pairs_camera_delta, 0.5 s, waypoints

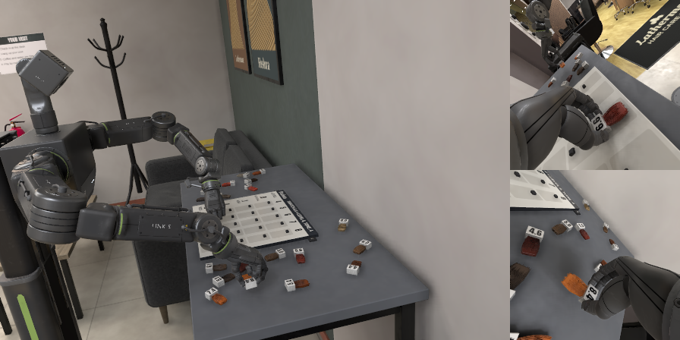R -12 271 998, 11 94 31, 93 -21 31, 22, tips 13 21 104, 19 55 105, 5 55 105, -8 34 51, -17 33 46. L -139 186 1366, 11 94 32, -18 -29 94, 22, tips 13 -20 104, 20 -54 105, 5 -54 104, -9 -36 47, -18 -35 43. Base. Camera 602, -11 -94 -31

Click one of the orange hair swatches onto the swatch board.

R: position x=-2 y=-14 z=-5 rotation rx=+0.0 ry=-0.1 rz=+0.1 grip=-15 thumb thumb_x=+3 thumb_y=+31 thumb_z=-13 index index_x=-2 index_y=-17 index_z=-6 middle middle_x=+0 middle_y=-16 middle_z=-7 ring ring_x=+0 ring_y=+1 ring_z=-4 little little_x=+0 little_y=+1 little_z=-3 | L: position x=+0 y=-2 z=+0 rotation rx=+0.0 ry=+0.0 rz=-0.1 grip=-15 thumb thumb_x=+3 thumb_y=-32 thumb_z=-12 index index_x=-2 index_y=+15 index_z=-5 middle middle_x=+0 middle_y=+15 middle_z=-6 ring ring_x=+0 ring_y=+1 ring_z=+0 little little_x=+0 little_y=+0 little_z=+0 | base forward=+0 left=+0 turn_left=+0.0
